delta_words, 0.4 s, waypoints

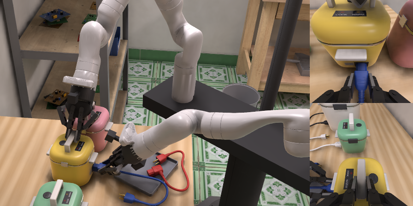R -208 833 958, -16 74 -66, -98 -4 20, 16. L -107 937 930, -70 70 14, 20 1 98, 26. Camera 979, 3 59 80, 100 -4 0

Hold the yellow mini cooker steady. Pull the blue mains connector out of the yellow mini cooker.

R left 2 down 5 tipaway 1 cw 1 tipright 2 close 16 L right 23 near 6 tipaway 0 close 26
